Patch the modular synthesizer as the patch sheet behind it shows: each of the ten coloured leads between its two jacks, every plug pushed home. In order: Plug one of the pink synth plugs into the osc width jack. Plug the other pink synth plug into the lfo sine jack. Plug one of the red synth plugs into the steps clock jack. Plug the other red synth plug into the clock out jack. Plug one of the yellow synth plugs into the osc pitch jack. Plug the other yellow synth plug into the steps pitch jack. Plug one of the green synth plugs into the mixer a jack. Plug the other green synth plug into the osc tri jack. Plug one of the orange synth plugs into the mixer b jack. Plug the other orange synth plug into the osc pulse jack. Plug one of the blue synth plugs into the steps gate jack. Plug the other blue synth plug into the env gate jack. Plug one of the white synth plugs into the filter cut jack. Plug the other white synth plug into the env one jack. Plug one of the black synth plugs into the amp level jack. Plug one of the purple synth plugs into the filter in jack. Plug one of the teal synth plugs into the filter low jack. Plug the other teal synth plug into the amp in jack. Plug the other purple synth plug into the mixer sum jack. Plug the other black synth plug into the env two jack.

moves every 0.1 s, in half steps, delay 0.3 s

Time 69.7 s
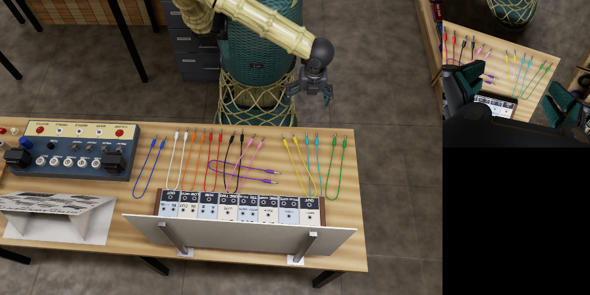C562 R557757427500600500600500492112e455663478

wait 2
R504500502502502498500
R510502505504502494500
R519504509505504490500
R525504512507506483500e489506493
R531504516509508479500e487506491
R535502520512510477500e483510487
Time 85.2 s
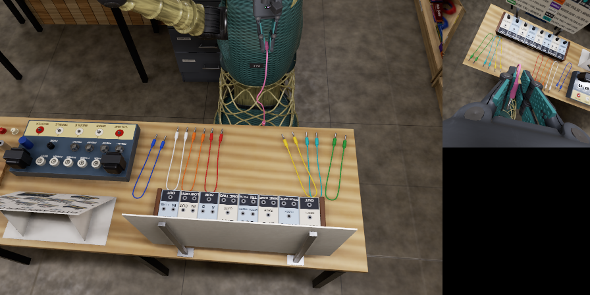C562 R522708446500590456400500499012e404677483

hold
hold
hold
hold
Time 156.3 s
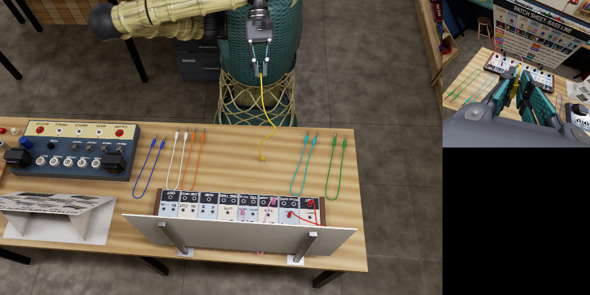C562 R516713424501563422400500499012e397695467

hold
hold
hold
hold
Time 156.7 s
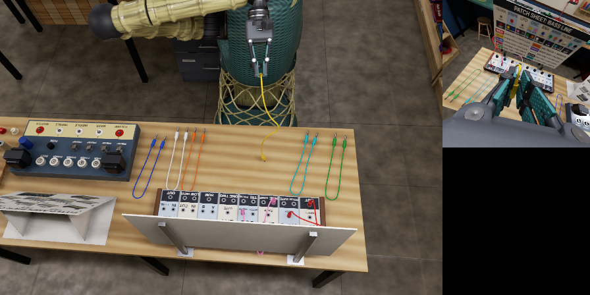C562 R516713424501563422400500499012e397695467

hold
hold
hold
hold
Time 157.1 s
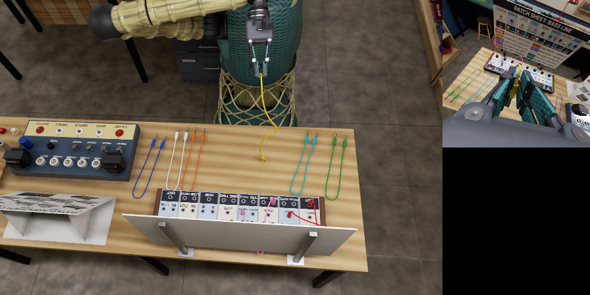C562 R516713424501563422400500499012e397695467

R500506500
R500516500
R500542496
R499568488498500500500
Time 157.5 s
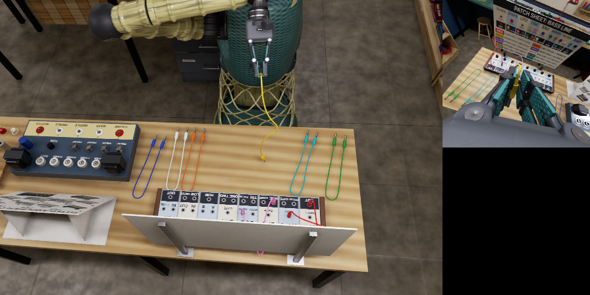C562 R516713424501563422400500499012e397695467

R497592464490500501500e490542471
R492604438484500499500e487558461
R488606413480500499500e485566459
R487600397474500500500e485570459
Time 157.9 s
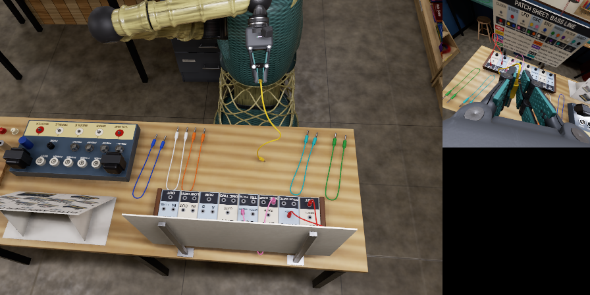C562 R516721423501562422400500499012e396698465

R488596391472500500500e487576457
R488596389472500498500
R486596389470500498500
R488594389470498500500
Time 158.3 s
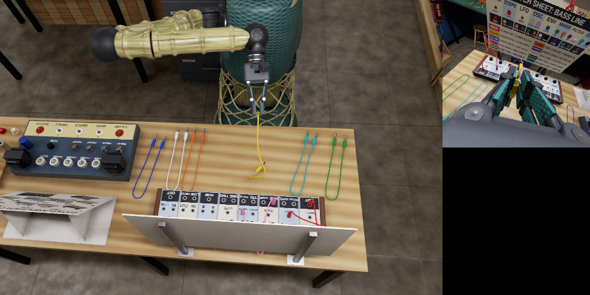C562 R513744405500550413400500499012e393712456

R490594388470498500500
R490596388470500500500
R490598388472500500500
R492596392472500500500
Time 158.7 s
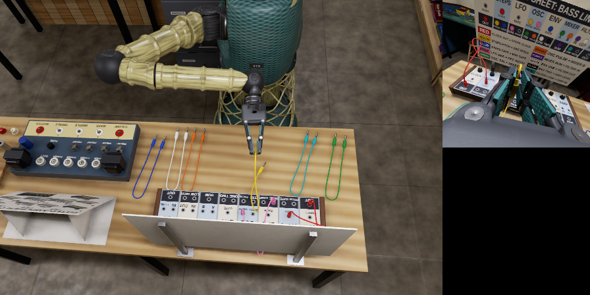C562 R511765381501531405400500499012e392729447

R494586414478500500500
R496574442484498499500
R496558468490500501500
R497542488496500500500
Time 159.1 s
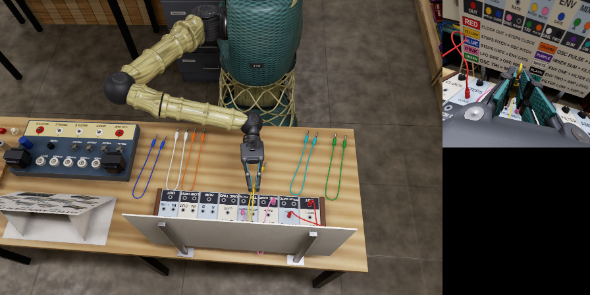C562 R509786357500511401400500500012e395747438

R500526496
R502512500
R502504500
hold
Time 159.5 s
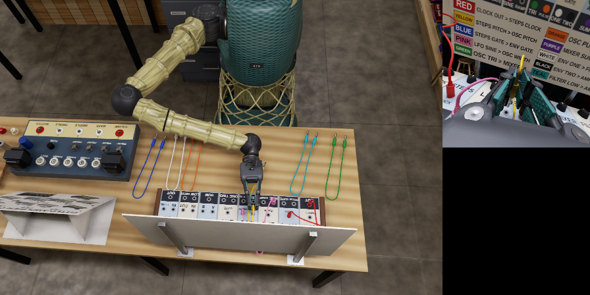C562 R508799349501503400400500499012e397757435

R500500500
hold
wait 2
R500500500
R498500500
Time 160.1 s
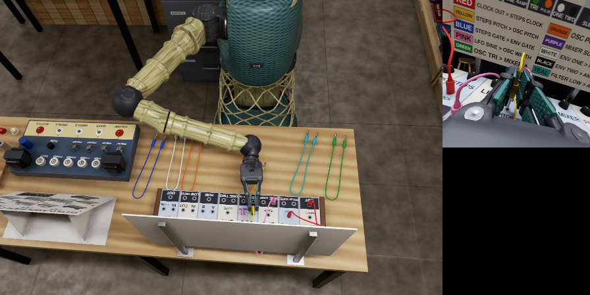C562 R508801349501503400400500499012e398759435

R498502498
R500504500
R500506500
R500506500
R500508500
R500510500
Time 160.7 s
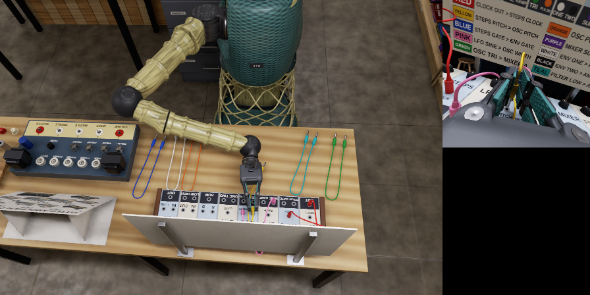C562 R508802349501503400400500499012e397759435

R500512500
R502510500
R500512500
R500510502
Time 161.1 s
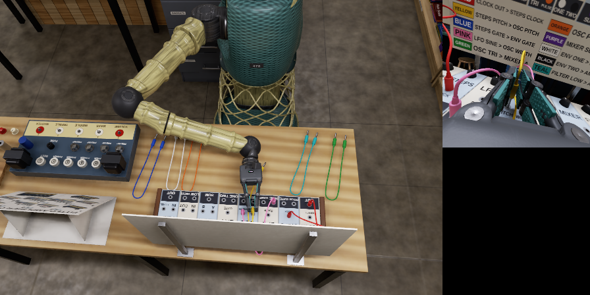C562 R507804349501503400400500499012e398760434

R500512502
R500514500
R500516500
R500516500
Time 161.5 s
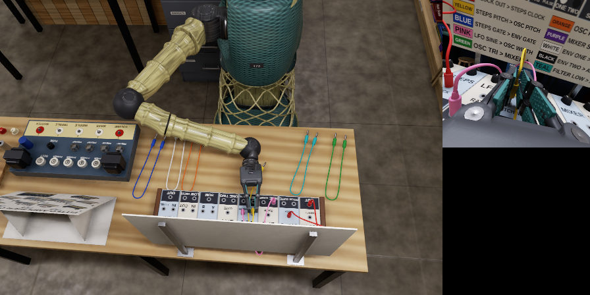C562 R508806349501503400400501499012e398761434

R500514500
R500518500
R500520500
R500524500
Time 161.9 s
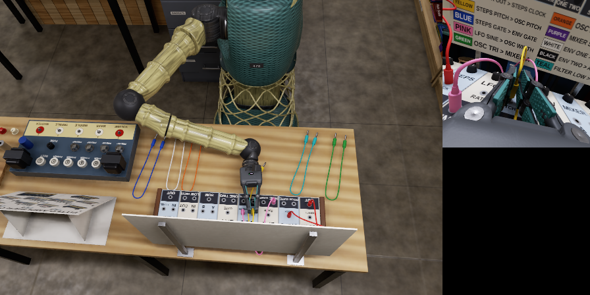C562 R508808349501502400400501499012e398763434

R500522500
R500520500
R500520500
R500520500
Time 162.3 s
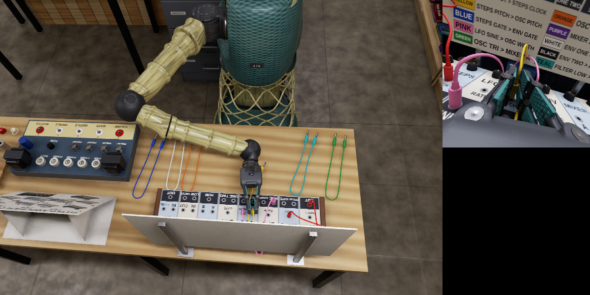C562 R508810349501502400400500499012e399764433

hold
hold
R500514498504500500510
R500506500504500500508
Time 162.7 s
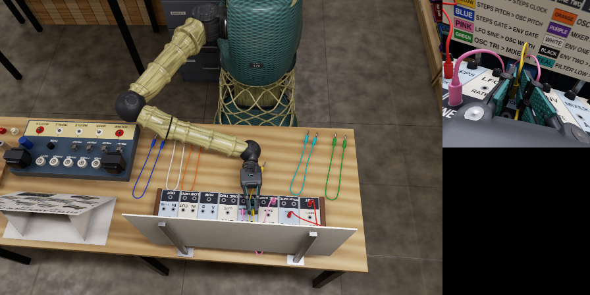C562 R508811349501501400400500499012e399765433

R500498506
R499488516
R499488540
R498488560
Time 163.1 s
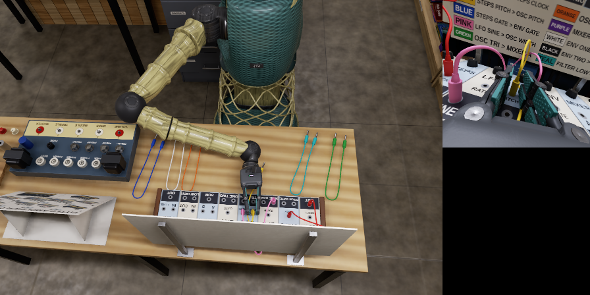C562 R508812349501502400400500499020e399765433

R501484574
R501476576500500500513
R500466558
R498458534500502500535
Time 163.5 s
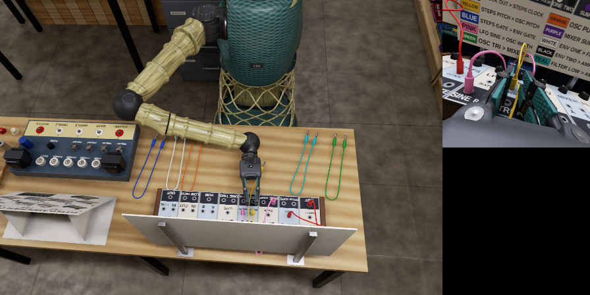C562 R507809359501503400400500499020e396764435

R501466516
R502478504
hold
R500498500
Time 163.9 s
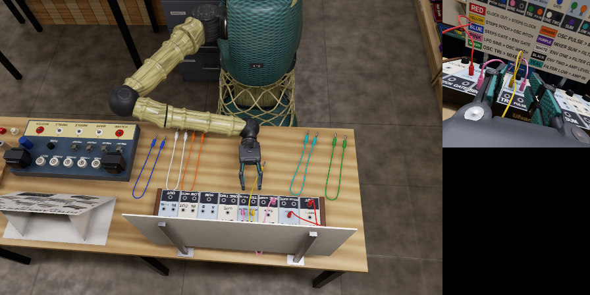C562 R507802370501503400400501499055e394761437

hold
hold
R500494500
R500486500
R502472504502500500500
